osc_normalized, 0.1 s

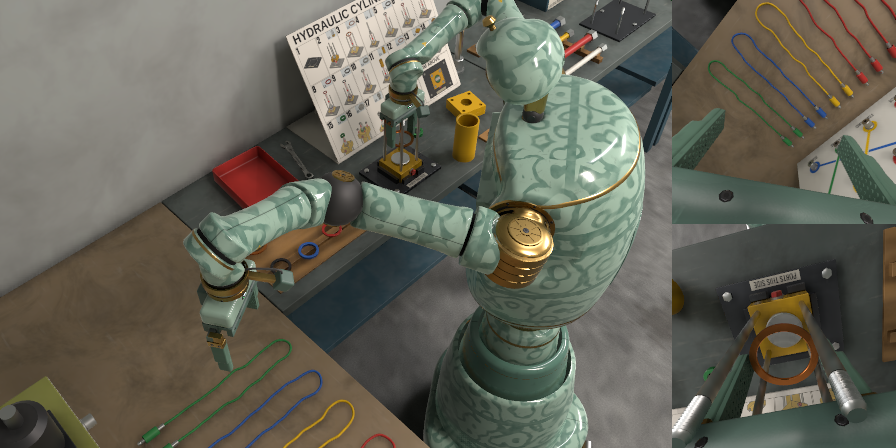R 369 -299 122, 0 -1 -100, 52 85 -1, 63. L 478 496 348, 0 0 -100, 0 100 0, 110. Base. Camera 135 1055 1271, 20 -65 -73, -97 -26 -4

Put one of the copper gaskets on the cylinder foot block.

[0.002, 0.000, -0.022, 0.000, 0.000, 0.000, -0.04, 0.000, 0.000, 0.000, 0.000, 0.000, 0.000, -1.00, 0.000, 0.000, 0.000]
